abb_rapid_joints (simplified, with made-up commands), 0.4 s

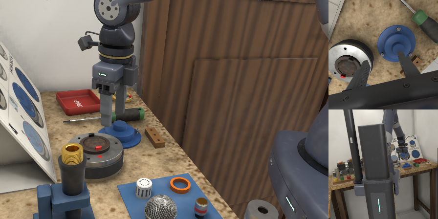R joints 16 44 89 -1 47 -1, 498 -125 78, -1 -1 -100, -25 -97 1, 60. Torso joints 518. Camera 401 495 392, -1 -91 -42, -99 -3 11
MoveAbsJ [15.8,44.1,89.3,-0.6,46.8,-0.7], v10, fine, tool0;
g_MoveTo 59.6;
Set_torso [517.7];

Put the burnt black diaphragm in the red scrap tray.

MoveAbsJ [6.1,44.3,88.5,0.2,47.4,8.4], v200, fine, tool0;
g_MoveTo 70.6;
